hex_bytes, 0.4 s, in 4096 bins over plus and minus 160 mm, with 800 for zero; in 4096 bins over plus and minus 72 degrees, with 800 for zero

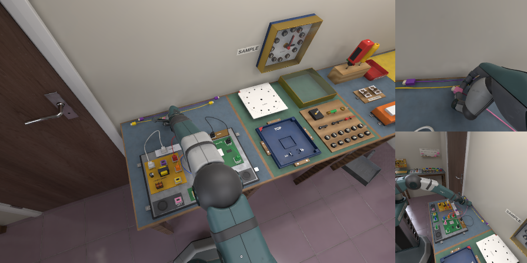R -152 745 524, -49 86 13, 23 -2 97, 2, tips 19 34 107, 18 58 108, 7 44 64. Base. Head 77 58. Camera 742, 0 85 52, 100 0 0

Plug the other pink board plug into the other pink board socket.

8076CC4837ED7276EFFFF7EE7748687DF86786980080A7E2800800800800800
